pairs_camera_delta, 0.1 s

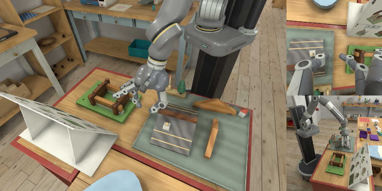R 9 41 628, -18 78 60, -89 -39 25, 30, tips 0 -28 176, 30 122 159, 0 26 178, -30 124 157. Camera 633, -5 -70 -71

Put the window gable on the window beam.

position x=+50 y=+14 z=-13 rotation rx=+2.5 ry=+0.2 rz=-0.4 grip=-1 thumb thumb_x=+0 thumb_y=+0 thumb_z=+0 index index_x=+0 index_y=+3 index_z=-3 middle middle_x=+0 middle_y=+0 middle_z=+0 ring ring_x=+0 ring_y=+0 ring_z=+0
